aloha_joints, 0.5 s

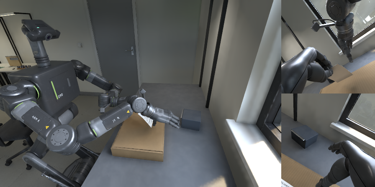R joints 69 20 -58 71 46 -57 44, 673 -51 144, 11 31 -95, 99 9 14, 96, tips 15 -12 123, 21 106 124, 4 107 126, -13 107 122, -28 105 102. L joints 50 18 -73 113 -31 -86 74, 527 7 174, 74 1 -67, -67 -2 -74, 0, tips 16 -41 124, 21 -52 125, 4 -53 124, -12 -50 121, -27 -51 109. Torso joints 288. Base. Camera 684 -626 611, -20 87 -45, 98 19 -7
[0.878, 0.322, -1.270, 1.979, -0.534, -1.508, 1.297, 0.00, 0.016, -0.041, 0.124, 0.021, -0.052, 0.125, 0.004, -0.053, 0.124, -0.012, -0.050, 0.121, -0.027, -0.051, 0.109, 1.208, 0.347, -1.021, 1.237, 0.797, -0.998, 0.762, 1.00, 0.015, -0.012, 0.123, 0.021, 0.106, 0.124, 0.004, 0.107, 0.126, -0.013, 0.107, 0.122, -0.028, 0.105, 0.102, 0.288, 0.000, 0.000, 0.000]

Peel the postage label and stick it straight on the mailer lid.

[0.812, 0.315, -1.329, 1.918, -0.634, -1.501, 1.380, 0.00, 0.017, -0.051, 0.120, 0.020, -0.043, 0.121, 0.004, -0.051, 0.123, -0.012, -0.049, 0.120, -0.027, -0.051, 0.109, 1.196, 0.330, -1.029, 1.250, 0.767, -1.002, 0.795, 1.00, 0.015, -0.012, 0.124, 0.021, 0.106, 0.124, 0.004, 0.107, 0.126, -0.013, 0.107, 0.122, -0.028, 0.105, 0.102, 0.289, 0.000, 0.000, 0.000]
